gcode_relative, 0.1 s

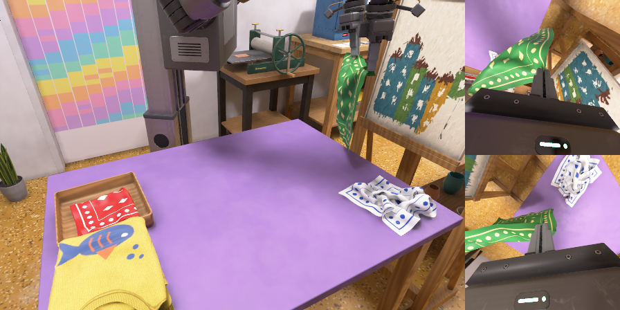R 556 -179 1128, 8 0 -100, 0 -100 0, 2. L 554 27 1122, 19 -16 -97, 65 76 0, 2. Base. Camera 313 -1035 1335, -14 84 -52, 99 16 0

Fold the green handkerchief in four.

T1 G91 G1 X0.0 Y0.0 Z0.0 A0.0 B0.0 C0.0 S0.0
T2 G91 G1 X0.0 Y0.0 Z0.0 A0.0 B0.0 C0.0 S0.0
